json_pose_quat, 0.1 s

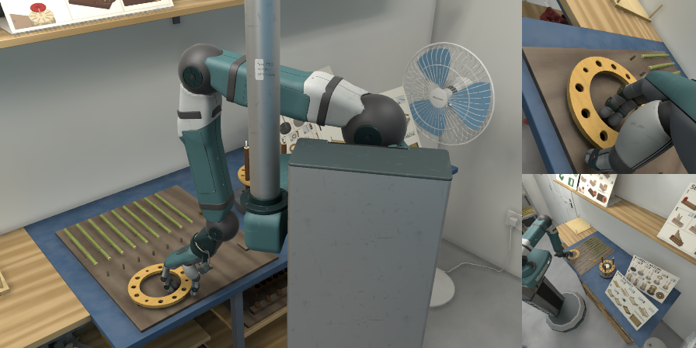R 106 425 877, 0 0 -100, 15 99 0, 42, tips 15 18 124, 24 76 125, 7 76 125. Base. Camera -846 -12 1764, 85 21 -48, 23 -97 -2
{"arm": {"position": [0.106, 0.425, 0.877], "rotation": [0.001, -0.073, -0.997, 0.002], "gripper": 0.042, "thumb": [0.015, 0.018, 0.124], "index": [0.024, 0.076, 0.125], "middle": [0.007, 0.076, 0.125]}, "base": [0.000, 0.000, 0.000]}

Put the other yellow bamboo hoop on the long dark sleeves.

{"arm": {"position": [0.106, 0.424, 0.877], "gripper": 0.023, "thumb": [0.015, 0.030, 0.124], "index": [0.024, 0.064, 0.125], "middle": [0.007, 0.064, 0.125]}}
